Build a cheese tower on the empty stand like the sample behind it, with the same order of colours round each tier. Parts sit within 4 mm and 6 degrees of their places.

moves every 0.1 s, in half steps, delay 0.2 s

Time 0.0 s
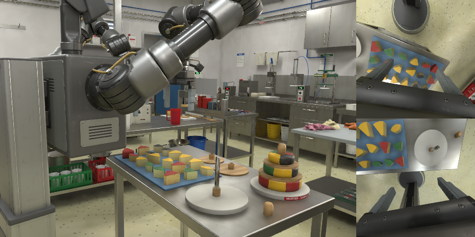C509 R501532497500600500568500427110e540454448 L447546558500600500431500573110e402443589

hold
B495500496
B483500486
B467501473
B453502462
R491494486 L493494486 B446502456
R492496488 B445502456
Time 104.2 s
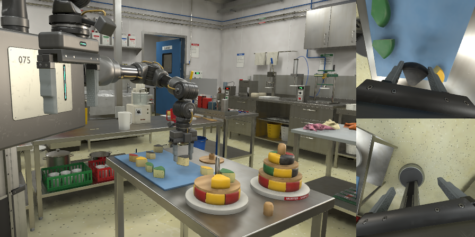C509 R452519382500600500471500404110e429441324 L508592542500600501586499551060e468501585

L531468366500440500500e598454398
L535472364500448500500e591460391
L536484369500458500500e579478388
L538506388498474500500
L537524414
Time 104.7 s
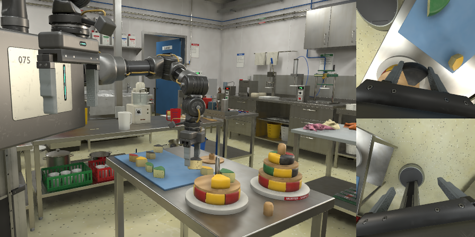C509 R452519382500600500471500404110e429441324 L517585510500600501551499586060e492494564

L527534453
L517530479
L507518495500500500500
L502506500
hold
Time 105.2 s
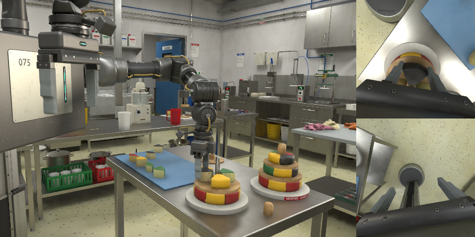C509 R453519382500600500471500404110e428442324 L524591495500600500544500590060e503497546

hold
hold
L500500500500500500515
hold
hold
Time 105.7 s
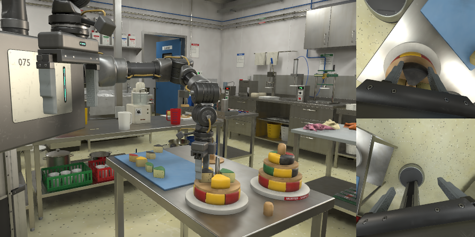C509 R452519382500600500471500404110e428442324 L524591495500600500544500590060e503497546

hold
L493496505500502500500
L480488516500506500500
L459482538500520500500
L439482567500538500500
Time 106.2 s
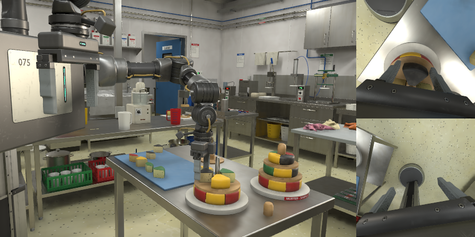C509 R452519382500600500471500404110e428442324 L523591495500600500545500589075e503497546

L428486589500558500500
L426492599500570500500
L428496599500578502500
L432498596500580502500e416504595
L435500592500584500503e412506585
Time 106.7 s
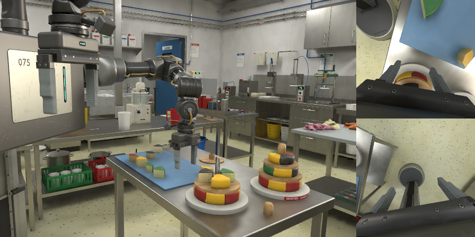C509 R452519382500600500471500404110e428442324 L508588513501600500577499564075e492496564

L438502591500586500500
L440500589500586500500
L438502591502584500500
L438500591502586500500
L435502592502586500500
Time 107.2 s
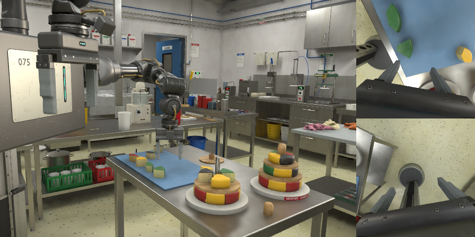C509 R452519382500600500471500404110e428442324 L492588535500600499600500499078e469499585

L434502596500582500500
L431502600500578500500e356522543
L429504601500568500500e358500531
Re500500500 L429508603502558500500e369472519
L437516593502540498500e390458509
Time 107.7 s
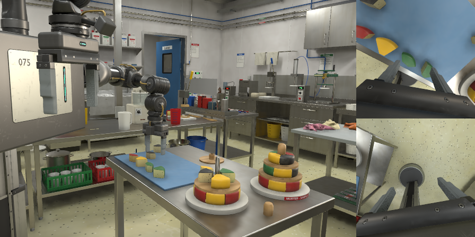C509 R452519382500600500471500404110e428442324 L475588559500600499577500436078e437506598

L451528573e430454501
L470534547500506500500e467468499
L487534524e496484499
L497524505e502500500
hold
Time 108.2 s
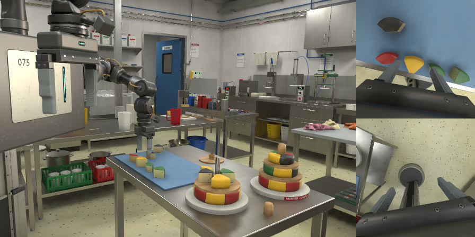C509 R452519382500600500471500404110e428442324 L463594576500600500560500420078e414498600

L500502498
hold
hold
L500520500500500500495
L502540500
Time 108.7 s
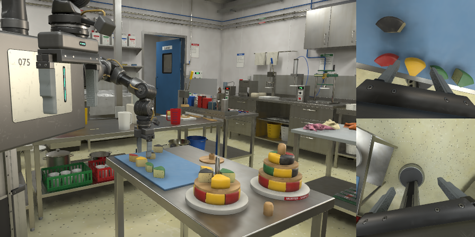C509 R452519382500600500471500404110e428442324 L463596577500600500560500420078e415498600

L500548500
L502540500500500500485
L500524500
hold
hold
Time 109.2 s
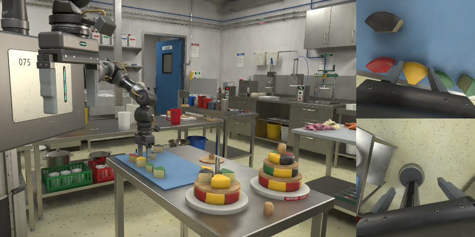C509 R452519382500600500471500404110e428442324 L463604577500600500560500420062e419499600

L498502498500500500500
L500486498
L506464493
L526432475500496500500
L547416453500488500500
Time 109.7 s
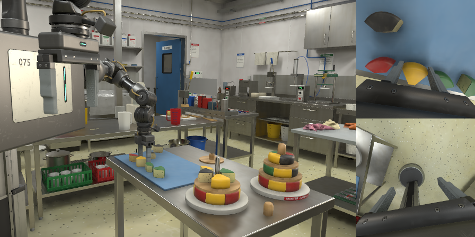C509 R452519382500600500471500404110e428442324 L463603577500600500560500420061e419499600

L574426430502476500500e586490492
L592454413500466502500
L603482403500458502500
L605494402500452500500
L603500403500448500500
